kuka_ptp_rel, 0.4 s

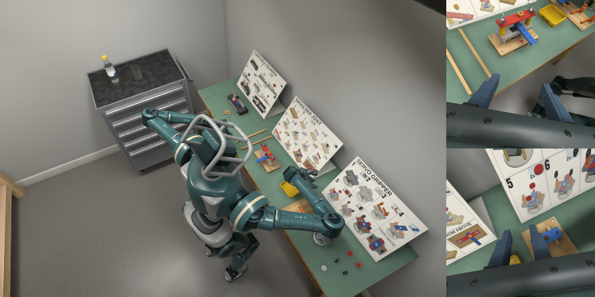R joints 89 52 -101 127 -140 95 109, 471 -252 144, 60 -35 -72, -51 -86 0, 30. L joints 68 101 -84 138 -71 36 -39, 328 248 147, 36 -62 -70, -87 -50 0, 69. Torso joints 427. Base. Camera -284 -540 1427, 34 49 -80, 77 -64 -6

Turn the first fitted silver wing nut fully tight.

END
